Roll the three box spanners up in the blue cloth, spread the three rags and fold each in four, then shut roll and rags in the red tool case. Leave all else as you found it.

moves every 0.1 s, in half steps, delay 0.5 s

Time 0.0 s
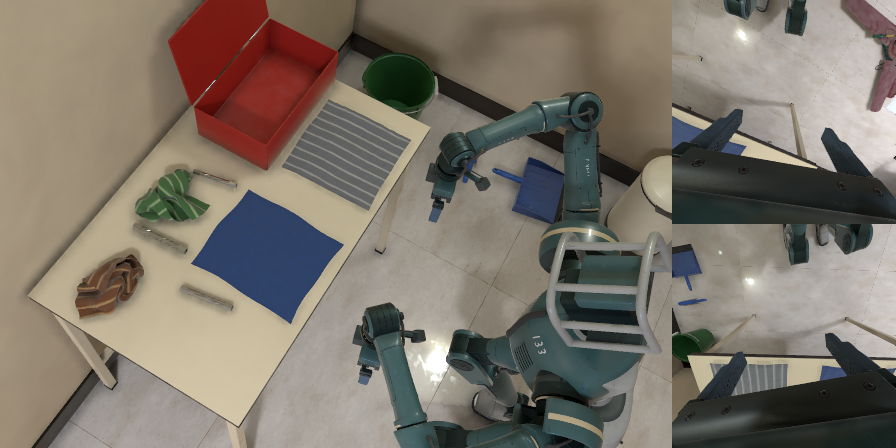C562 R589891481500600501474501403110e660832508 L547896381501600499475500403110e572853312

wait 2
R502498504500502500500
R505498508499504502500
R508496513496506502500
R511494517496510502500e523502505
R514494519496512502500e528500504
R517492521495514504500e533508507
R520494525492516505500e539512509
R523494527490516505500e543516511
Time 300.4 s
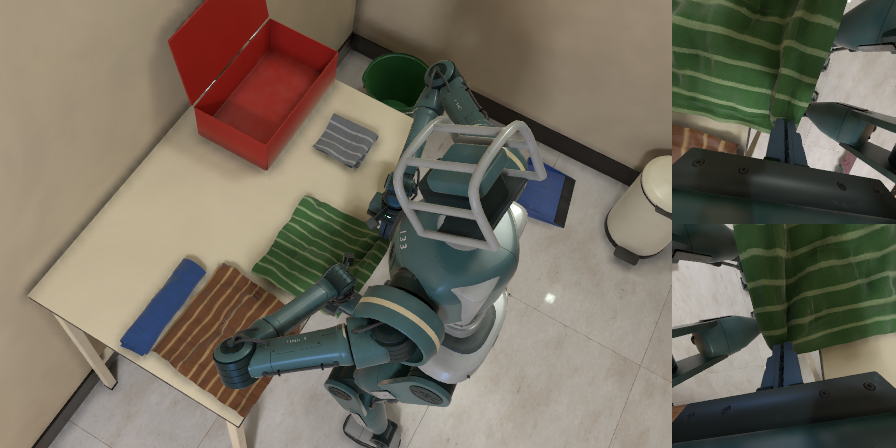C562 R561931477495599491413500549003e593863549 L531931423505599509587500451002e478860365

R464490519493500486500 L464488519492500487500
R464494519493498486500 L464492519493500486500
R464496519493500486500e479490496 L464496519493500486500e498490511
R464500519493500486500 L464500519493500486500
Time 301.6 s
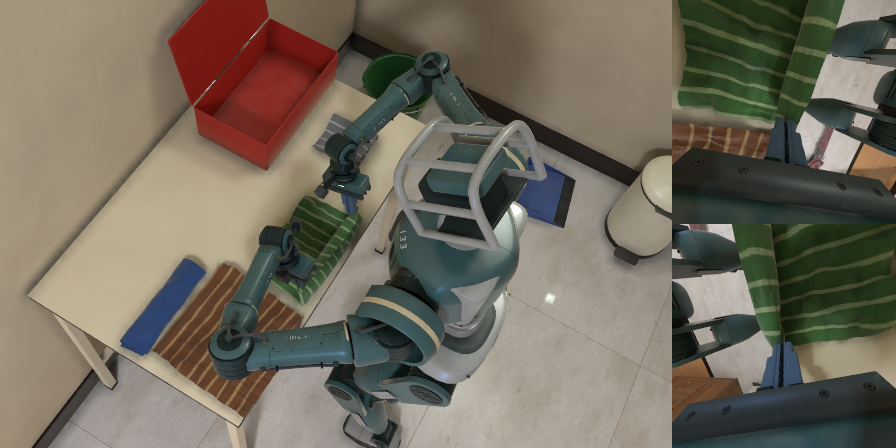C562 R538922489520595477417529547003e583854548 L509923435530595495584471453002e476851367

R464520519498500496500 L464518519499500494500
R464520519499500494500 L464518519498500496500
R466518516499500494500 L468518520498500496500
R479512510 L481512511
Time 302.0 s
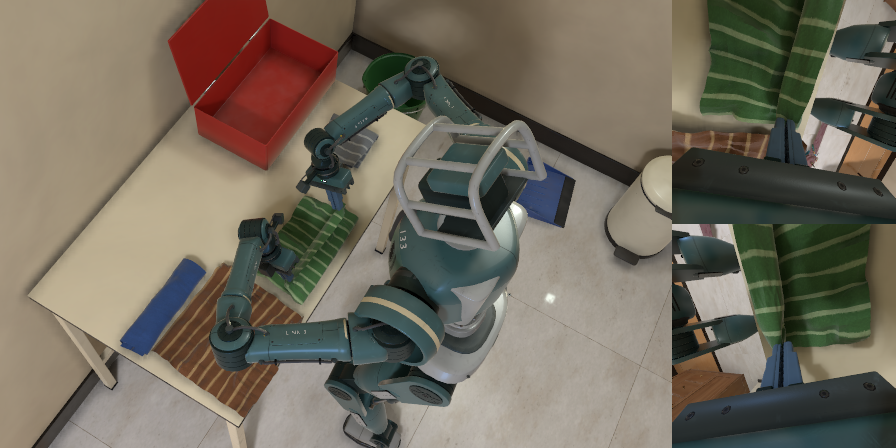C562 R530926494527592472419537546003e577857545 L501926439537592491581463455002e476854373

hold
R500500500499500502500
hold
hold
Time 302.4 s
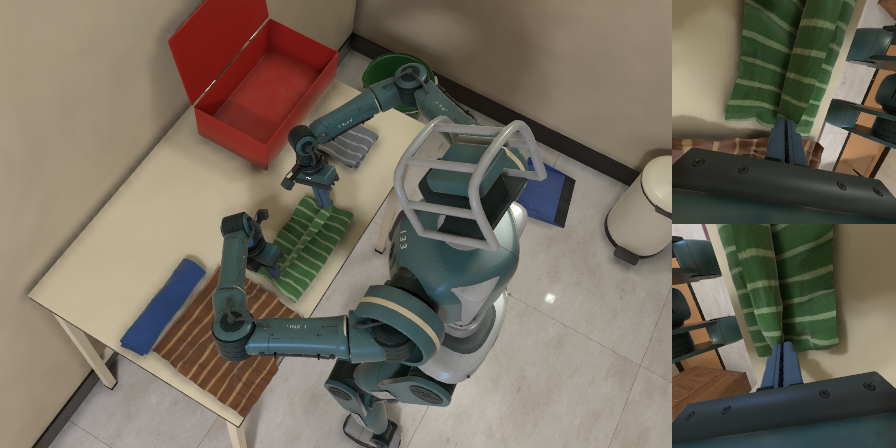C562 R522930498531591471421541545003e571860541 L493930444541591490580459455002e476857379

R496504502 L496506502
R492508505 L491510506
R492510505 L490512505497502501500
R492510505 L490512505
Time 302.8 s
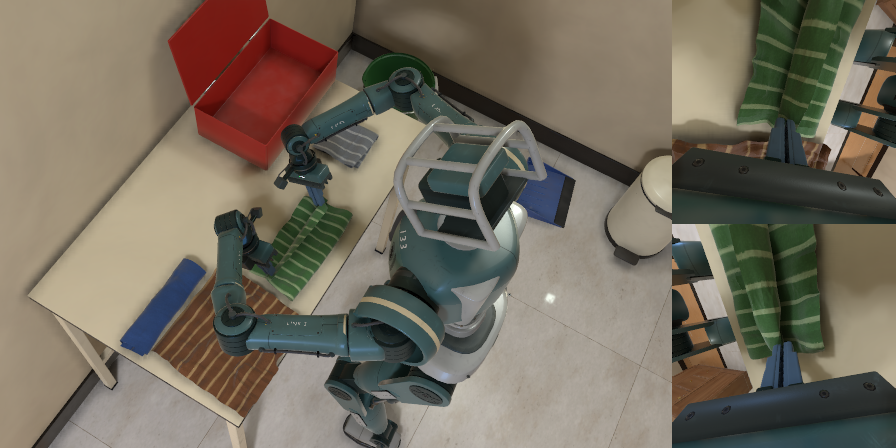C562 R519931499532590470421543545003e568861540 L490932445542590489579458456002e477858381

R491510503 L491514506
R491508503 L491512506
R495506504
R499502502
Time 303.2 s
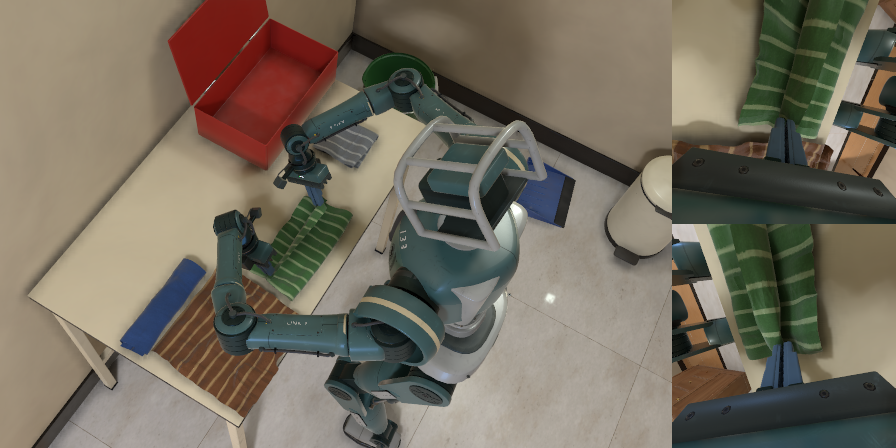C562 R518932500532590470421543545003e568861539 L489933446542590489579458456002e477858382

L500500500
hold
hold
hold
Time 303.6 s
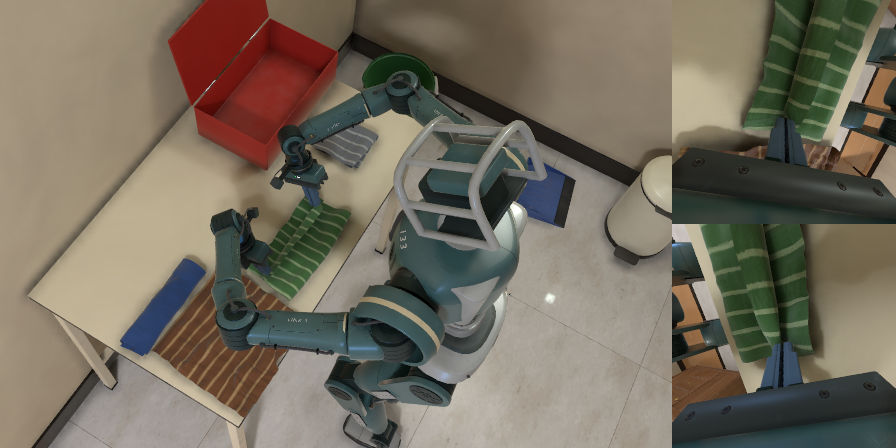C562 R516934501532590470421543545003e567862538 L487936447542590488579457455002e477860385

R496500502502500501511 L498500503502500501511
R492500505502500504515 L494498506502500504515
R488500507505500510500 L488498507506500509500
R486498507509500515505 L487496508508500513504
R483494508511500517500 L485494509511500517500
R482492510510500518500 L482492510511500519500
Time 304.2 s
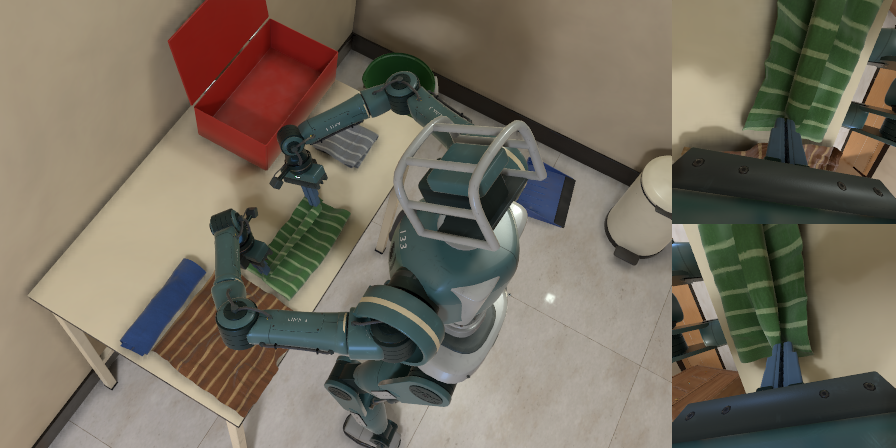C562 R516935501532590470421543545003e566862538 L487936447542590488579458455002e477860385

R485488509510500518500 L485488509510500518500
R488482507510500518507 L488480507510498518507
R492472505508500517500 L492472505509498515500
R496464502507500514506e515472514 L497464501507500514505e495472482
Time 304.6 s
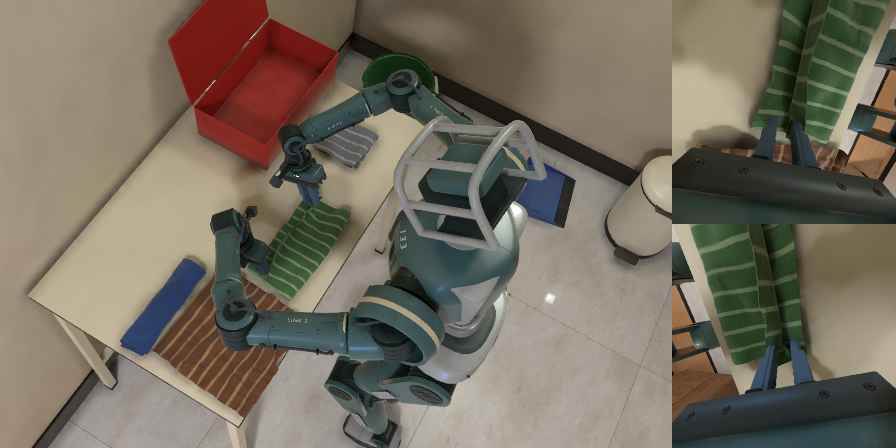C562 R514934502525593474419535546019e567861539 L485935448536593492581464454020e477859384

R503456499508500513500 L501454498508500513500e495466478
R507452497507500512500 L505452496507500512500e496466476
R504470498503500507500 L504470498503500507500
R500490500
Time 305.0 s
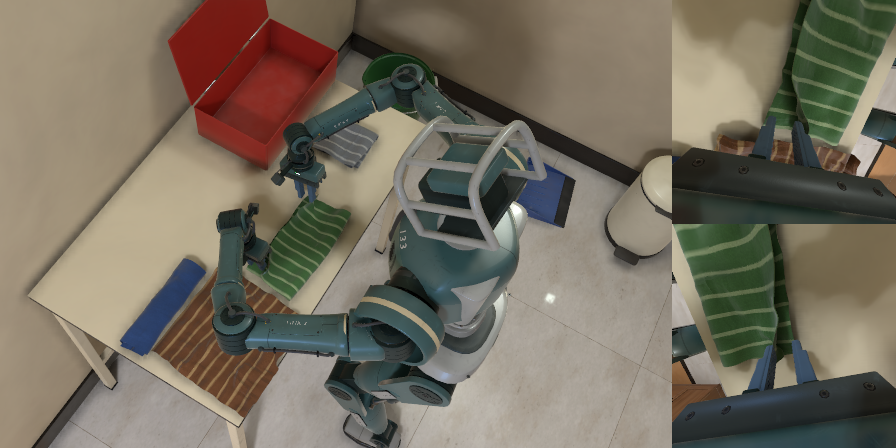C562 R511932504512598482415520548026e570858541 L481932450522598499585480452027e476855380

R500500500 L500500500500500500500
hold
hold
hold
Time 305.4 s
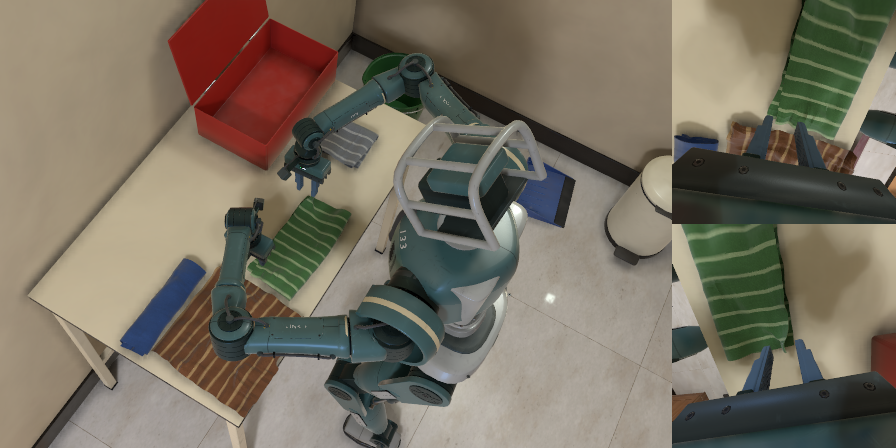C562 R511922504502599487413508549032e574852545 L481923450512599506587492451032e475848375

hold
hold
R500502500
hold
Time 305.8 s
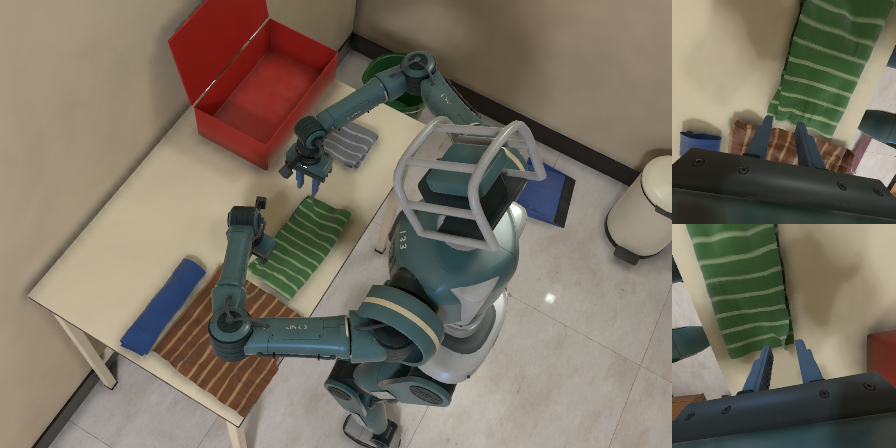C562 R511921504501599488413507549032e574852545 L482922450511599506587493451032e475848375

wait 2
R518516488502500504510 L521516497501500503511
R536530478503500507521 L544532495502500504521
R541536477503500507500 L551536495504500505500
R538534479503500507515 L545534496504500505519
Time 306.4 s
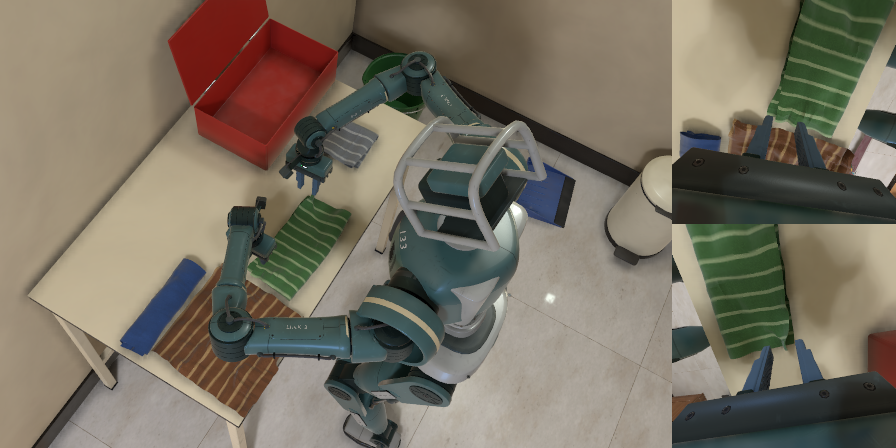C562 R511921504501599488413507549032e574852545 L482922450511599506587493451032e475848375

R532532480 L539534495504502505500
R526530486501500503500 L533530497504502505500
R518528490 L523528498501500503500
R510526492 L513526499
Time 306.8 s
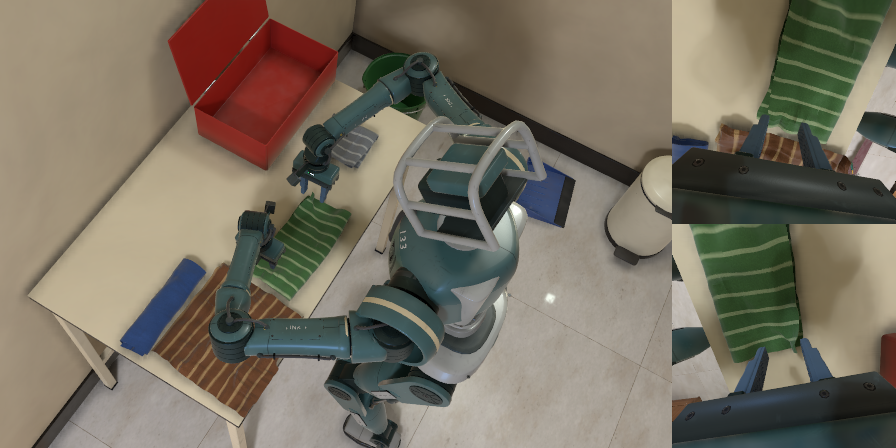C562 R516926501498599489413504549050e577853546 L488926449509599507587495451046e475849375

R505524496 L506524499
R500520500 L503522499
R500512500 L500512500
hold
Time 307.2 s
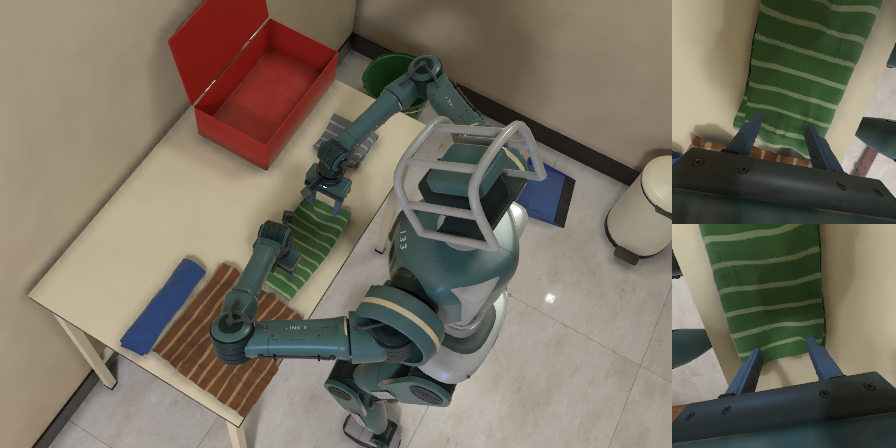C562 R522933497495599491413500549060e580857547 L496933449505599509587500450060e476853375

R500500500502500501497
R500500500502500501509
hold
L500500500
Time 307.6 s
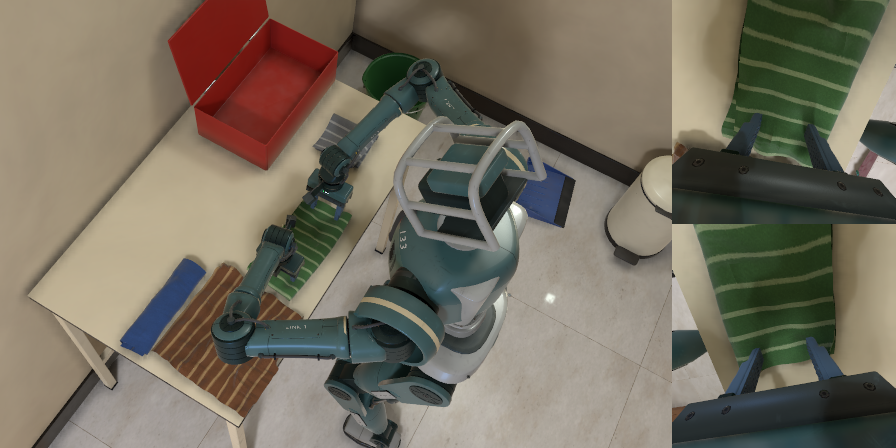C562 R523938496495599491413500549060e580859546 L497938448505599509587500450060e476856376

hold
hold
hold
R500502500 L500502500
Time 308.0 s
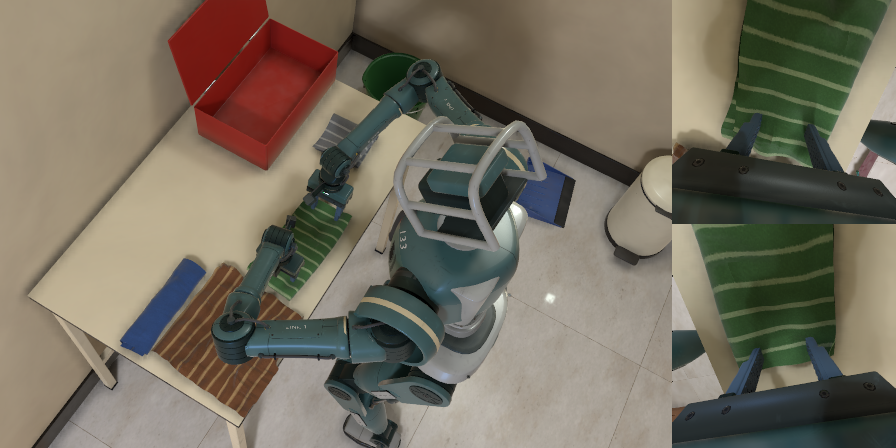C562 R523938496495600492413499549059e580860546 L497938448505599509587500450060e476856376

L500504500
R500504500 L500504500
hold
R500502500 L500502500
R496502502498496499500 L504504501500496500500
R491504506498488499500 L511504498500488500500
R488504511499482502500 L517504497500482500500
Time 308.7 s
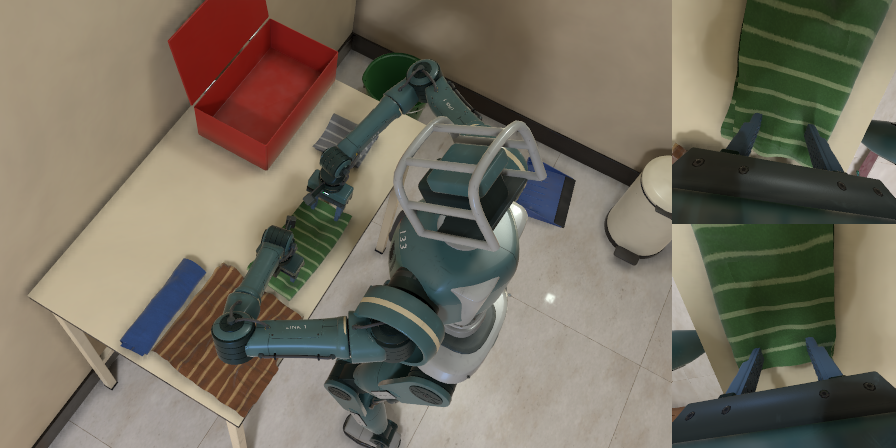C562 R523938496495599492413499549059e580860546 L497939448505599509587500451060e476857376

R484504513500478500500 L517504497500478500500
R482504517500476500500 L521504497500476500500
R479502517500474500500 L523504498500474500500
R476502515500472500500 L525504498500472500500
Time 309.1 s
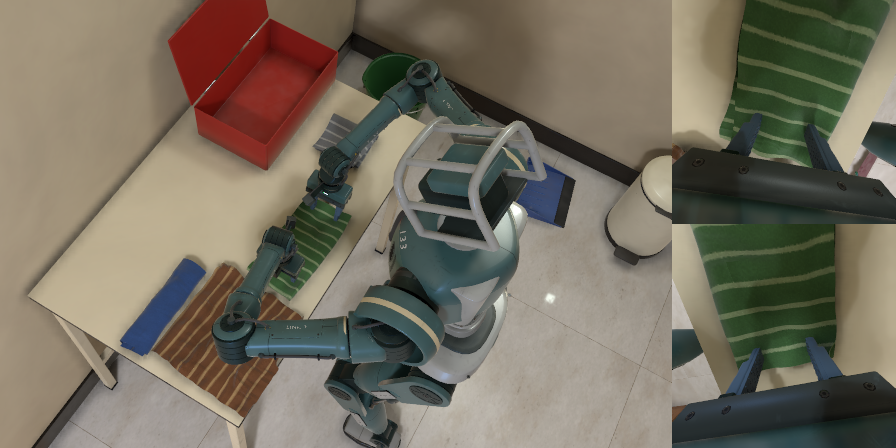C562 R523939497495599491412500547059e580860546 L498939448505599509588500453060e476857376

R474504514500470500500 L527502499500468500500
R472502513500468500500 L531502501500468500500
R471502512500466500500 L530504505502466501500
R470504509500464500500 L532504506502464501500
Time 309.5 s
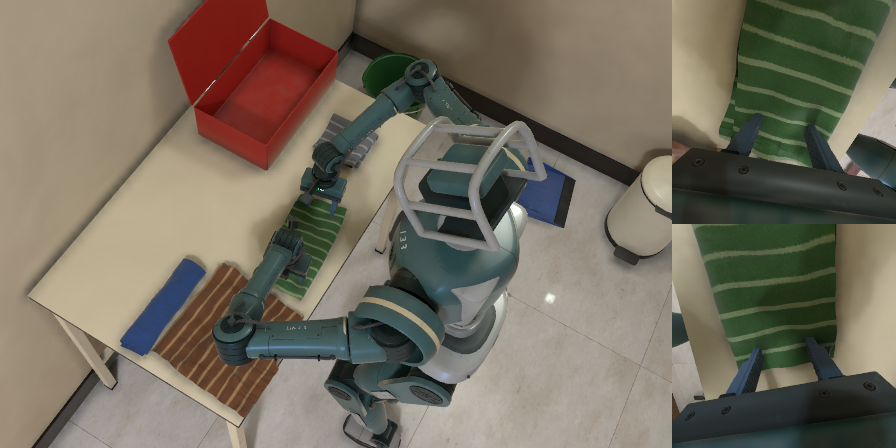C562 R519939500496599490405500531059e579859545 L502939448503599510595500469060e476858376

R468504508502464501500 L532504506500464500500
R466502504502464501500 L532504506500464500500
R465502499500462500500 L532502506500464500500
R464502493500462500500 L531502508500462500500
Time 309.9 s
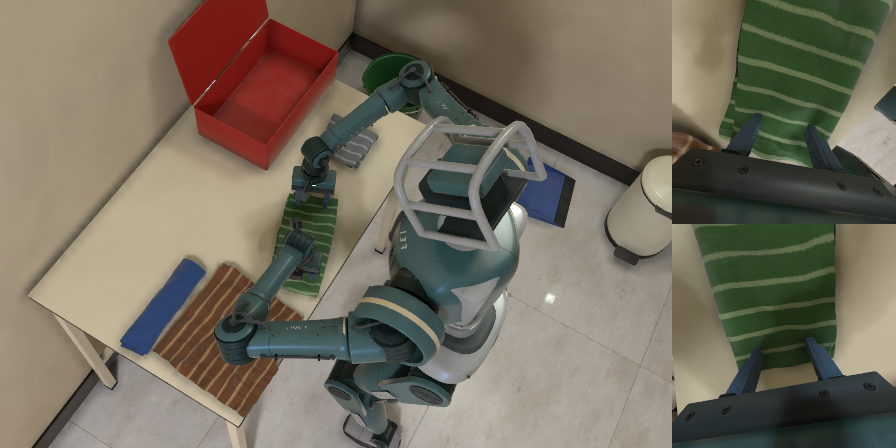C562 R513939503499599489400500508059e575859544 L508939448501599510600500492060e477861377

R466502490500462500500 L529504510500462500500
R465502487500462500500 L528504509500462500500
R467502485499464502500 L526502512500464500500
R469502485499466502500 L525502514500464500500
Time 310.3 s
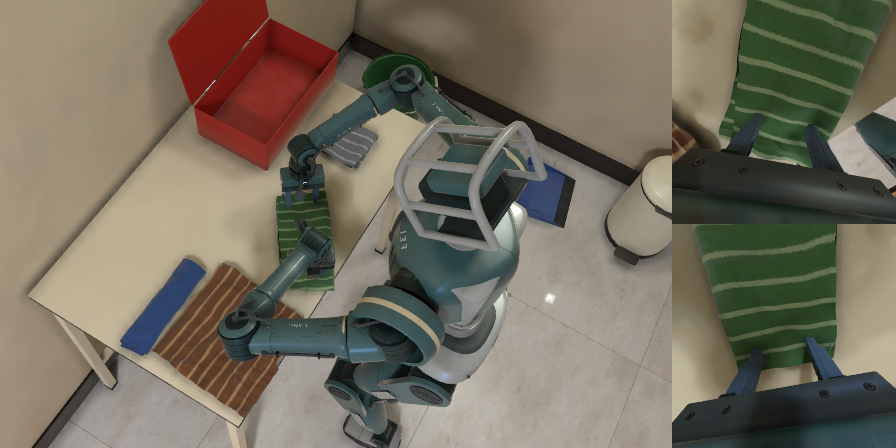C562 R506939504502599489402500481059e569859540 L515939449498599510598500519060e478866381

R472502481500466500500 L523504515500464500500
R473502480502466501500 L522502517500466500500
R474502481502468501500 L521502516500468500500
R479502481500470500500 L518502516500468500500
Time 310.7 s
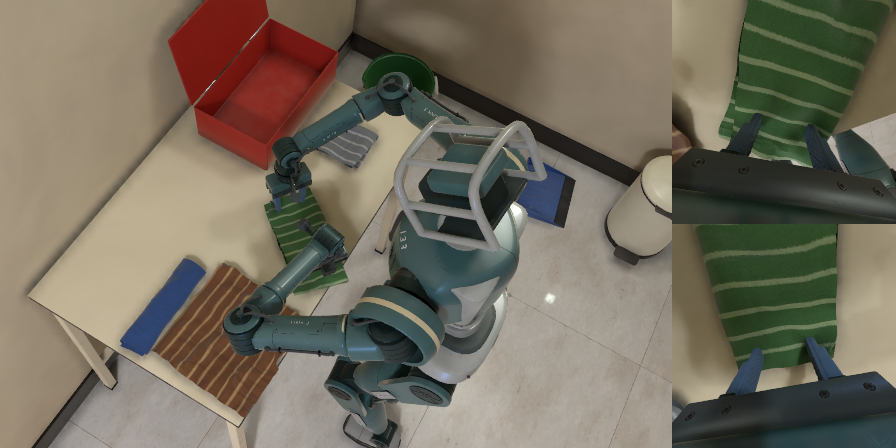C562 R499939502505599490412500453059e561860535 L521939451495599509589500546060e481871386

R480502480500470500500 L517502518500470500500
R483502479499472502500 L515502517500474500500
R484502480499476502500 L512502515502476501500
R488502482500478500500 L509502515502478501500
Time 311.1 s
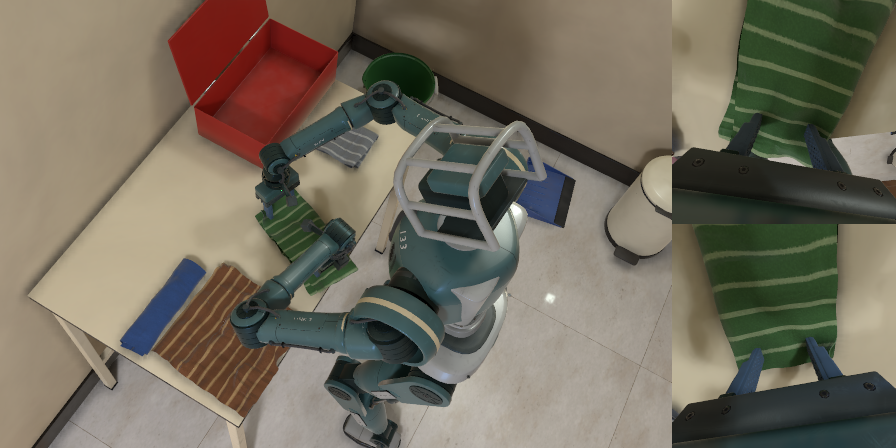C562 R492939498507599492427500432059e555861529 L526939454493599507574500568060e484876391

R489502483500480500500 L508502513500480500500
R492502487500486500500 L505502510501484498500
hold
hold
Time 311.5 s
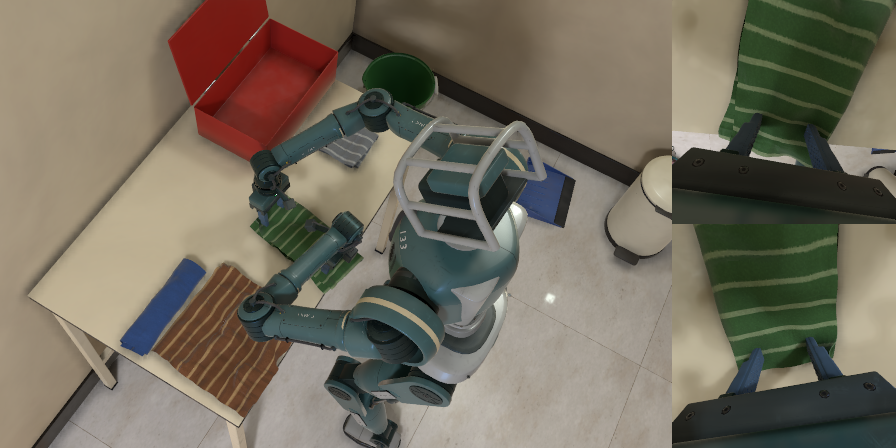C562 R488939493508599493443499418059e550861523 L529939458491599506557500582060e487880396

hold
R503486499 L500496500
R508470503 L498488499
R514464504497504498500 L498482499
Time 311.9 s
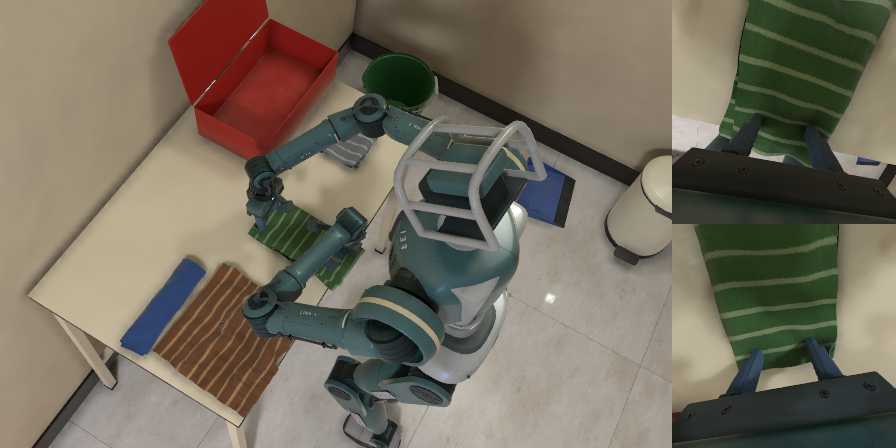C562 R486939490510599495454500411059e547861519 L531939460491599505546500589060e490882399

R523468505494508494500 L499482497
R532472506489516488500 L498484496
R539478509485524483500 L496484495
R547482509482526481500 L496484495500502500500
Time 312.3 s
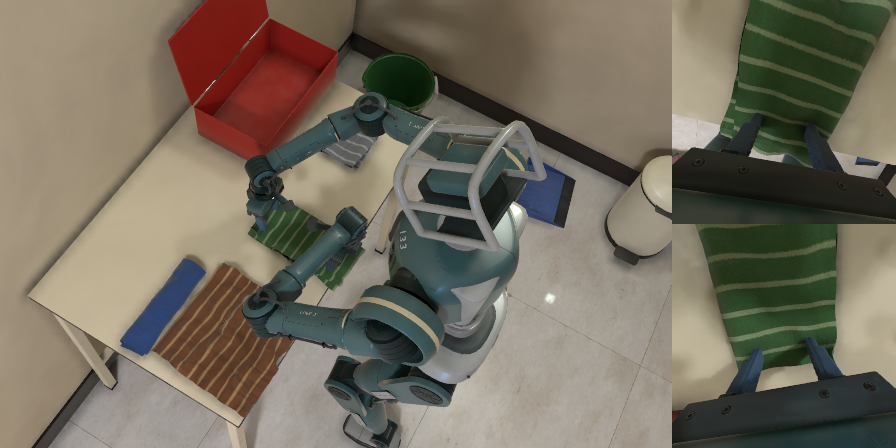C562 R487937490509599495454500411059e547861519 L531939460491599505546500589060e490882399

R549482508480526480500 L496486495500504500500
R548482510482526481500 L495488492497508501500
R547482509482526481500 L494488491497514501497
R547482509482526481500 L492488490500516500500
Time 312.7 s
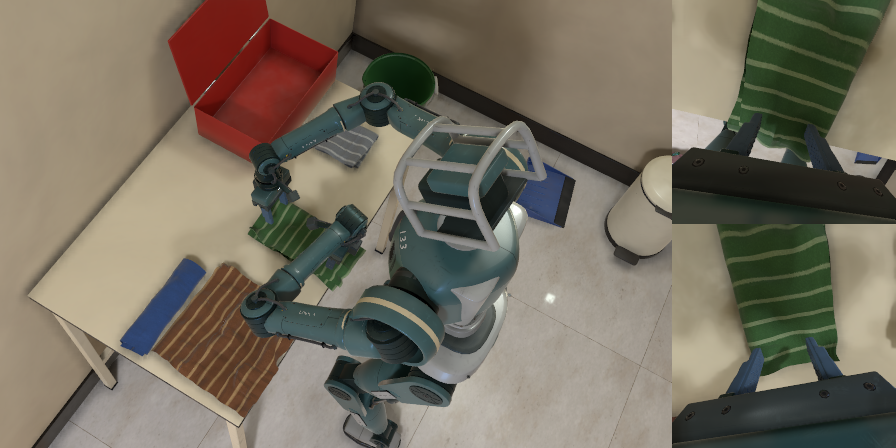C562 R492930491515598487446497416059e550858525 L531935460491599505546499589060e489880399

R545484508483528479500 L492490490500516500500
R543486507483528479500 L493492488500518500500
R542486506483528479500 L492492487500518500500
R542488506485526478500 L490490486500516500500
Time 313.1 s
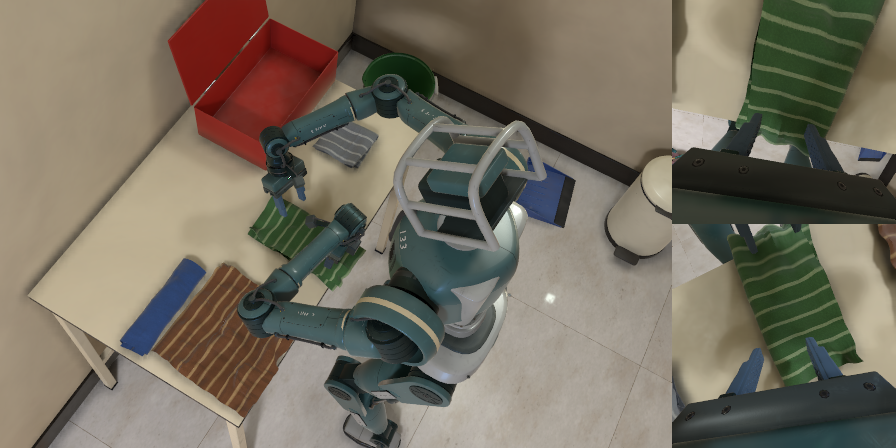C562 R503926493524592470430495429059e557859532 L530932458491599505550500587060e487879398

R539490506485526478500 L490490486500516500496
R537490505485528478500 L490492486500516500500
R539490506485528478500 L492492487500516500496
R539488506485526478500 L490490486500516500500
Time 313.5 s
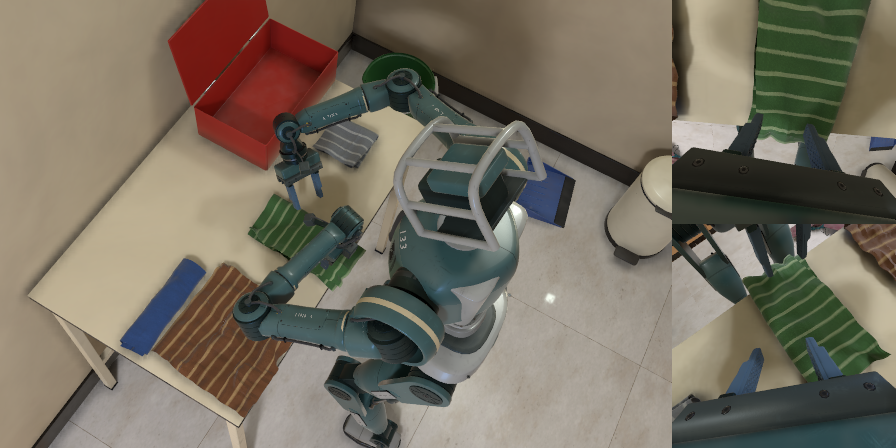C562 R513922495529583451416498447059e566860538 L528929456492599506561500579057e485876395

R537490505484526477500 L492490487500516500500
R534490506484528480500 L492492487500516500500
R537490505484528480500 L492492487500518500497
R537492505485526478500e546498513 L490490486499516502500
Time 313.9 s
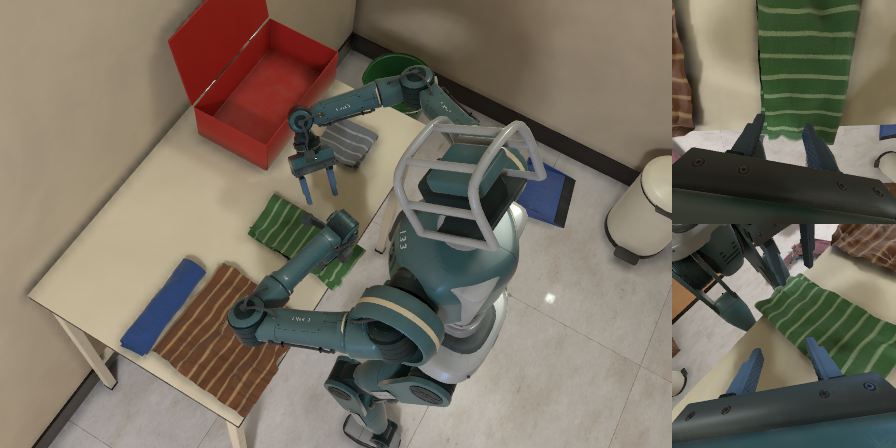C562 R522920496529571436406507465059e575862543 L526927453493599508571500571053e483873391

R536494507486526477500 L490490486499516502500
R534496506486528477500 L490492486498516499500
R536498504486528477497 L490492486498516499500
R534498506486526477500 L490490489500516500500
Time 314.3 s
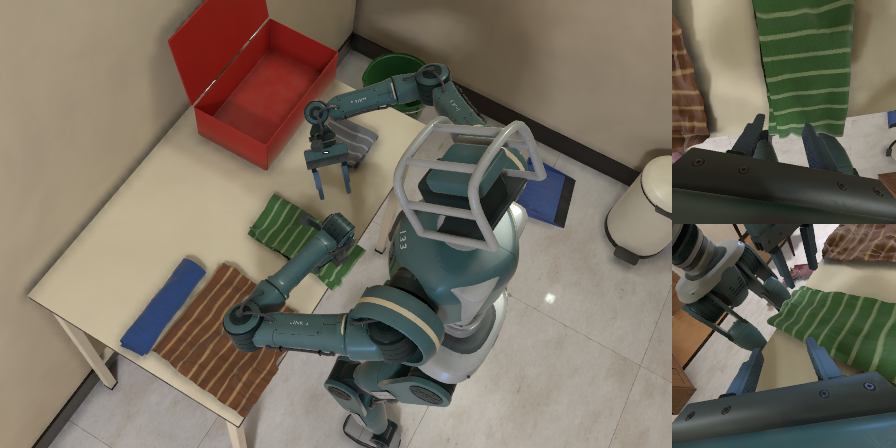C562 R530917497524559423403519484059e586864547 L524925450494599509579500561050e481871387

R534498506488526478500 L492490487500516500497
R534498506488526478500 L490492486500516500500
R534498506485528478500 L490492486500516500500
R534498506485528478500 L490492486500516500500
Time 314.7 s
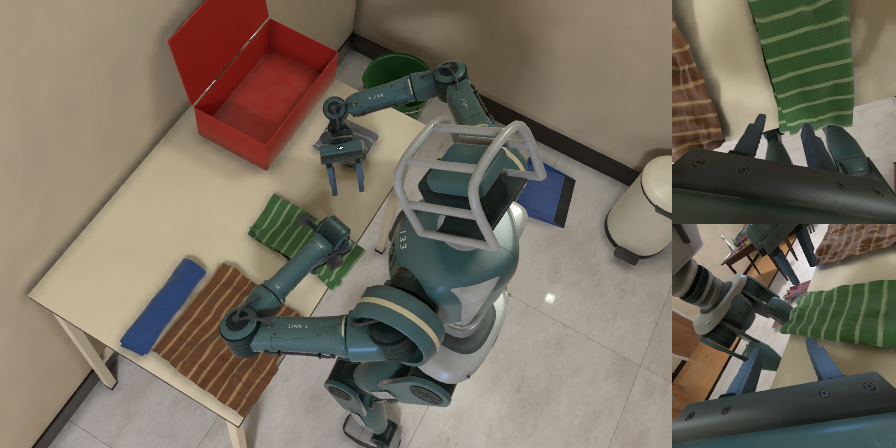C562 R538916499516546413406535502059e597864550 L522923447495599509586500551050e479868383

R533498507486526477500 L492492487500518500497
R532500506486526477500 L493494486500518500500
R532502506486526477500 L491494485500516500500
R532502506488526478500 L491496485500516500500e499484483
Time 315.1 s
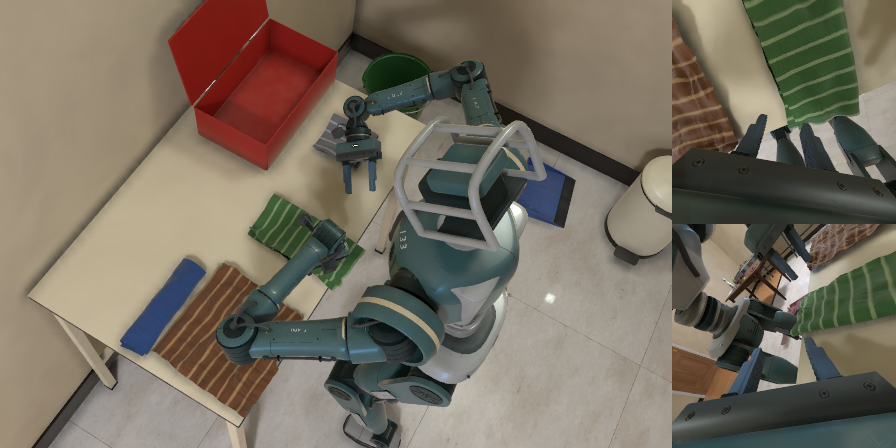C562 R546916500504535407416551516056e609863551 L519921444496599509592500540047e478865379

R529504507488528478500 L492496487500516500500
R529506507485528478500 L493498486500516500500
R529506507485526478500 L493498486500516500497
R528506509486526477500 L491500485499516502500
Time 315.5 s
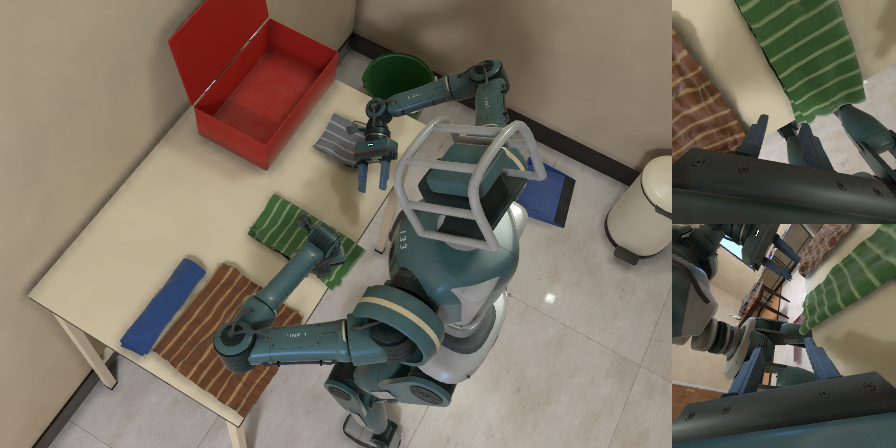C562 R553916501489526404430567526056e620861550 L518920441497599510596500527044e477863374

R528508509486528477500 L493500486499516502500
R528508509485526478500 L493500486500516500500
R528506509487526480500 L494500484500516500500
R528508509488526478500 L494500484500516500500
